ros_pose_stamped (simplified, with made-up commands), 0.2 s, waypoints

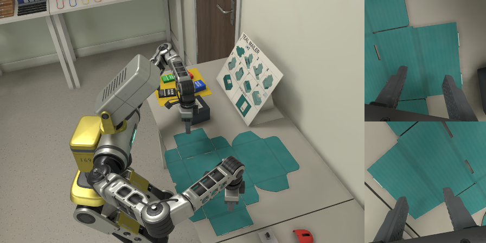R 494 -191 87, 0 9 -100, -1 100 9, 50. L 306 195 86, 0 -9 -100, 0 100 -9, 51. Base. Camera 460 -965 1187, -11 73 -67, 99 10 -6
right_pose: {position: {x: 0.4936, y: -0.1911, z: 0.0870}, orientation: {x: -0.004, y: 0.999, z: 0.043, w: 0.001}}
right_gripper: {position: 0.0500}
left_pose: {position: {x: 0.3057, y: 0.1949, z: 0.0865}, orientation: {x: 0.002, y: -0.999, z: 0.043, w: 0.000}}
left_gripper: {position: 0.0505}
base: {forward: 0.0000, left: 0.0000, turn_left: 0.000}

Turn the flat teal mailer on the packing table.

right_pose: {position: {x: 0.4940, y: -0.1904, z: 0.0779}, orientation: {x: -0.005, y: 0.999, z: 0.043, w: 0.001}}
left_pose: {position: {x: 0.3058, y: 0.1944, z: 0.0780}, orientation: {x: 0.002, y: -0.999, z: 0.044, w: 0.000}}
base: {forward: -0.0002, left: 0.0000, turn_left: 0.000}
